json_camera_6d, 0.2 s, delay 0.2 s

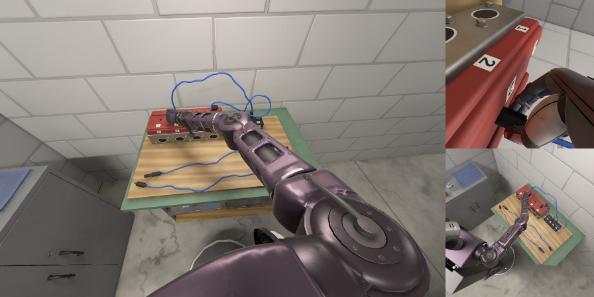R -239 -166 763, -5 -39 92, -100 5 -3, 16, tips 11 23 104, 18 51 105, 8 52 106, -9 36 47, -18 35 43. Base. Head -25 52. Camera 643, 0 -61 -79
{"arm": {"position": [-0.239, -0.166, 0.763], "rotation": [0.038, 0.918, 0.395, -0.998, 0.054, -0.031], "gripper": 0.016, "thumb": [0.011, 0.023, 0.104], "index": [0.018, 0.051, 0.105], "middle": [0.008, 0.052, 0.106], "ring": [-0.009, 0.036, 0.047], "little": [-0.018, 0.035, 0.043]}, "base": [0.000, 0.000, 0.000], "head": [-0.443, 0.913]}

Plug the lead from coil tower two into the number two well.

{"arm": {"position": [-0.238, -0.166, 0.758], "rotation": [0.042, 0.919, 0.393, -0.998, 0.057, -0.027], "gripper": 0.033, "thumb": [0.012, 0.016, 0.104], "index": [0.019, 0.061, 0.105], "middle": [0.008, 0.062, 0.105], "ring": [-0.009, 0.035, 0.050], "little": [-0.018, 0.034, 0.046]}, "base": [0.000, 0.000, 0.000], "head": [-0.443, 0.913]}
